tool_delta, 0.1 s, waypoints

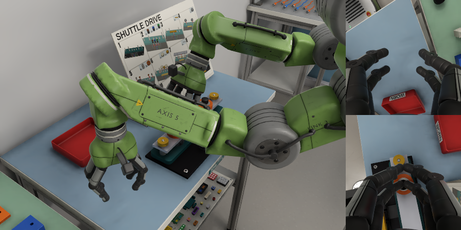R 9 537 712, -38 84 -38, -71 1 71, 0, tips 18 -6 147, 18 7 148, -18 7 148, -18 -7 147. L -112 565 501, 0 100 1, -89 0 -45, 52, tips 19 34 147, 18 -34 147, -18 -34 147, -18 34 147. Base. Camera 1530, 1 59 80, 100 -2 0

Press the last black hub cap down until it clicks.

R499499503500484500500t500502499i500495498m500496498r500501499 L500500500499500501501t500500500i500500500m500500500r500500500 B500500500
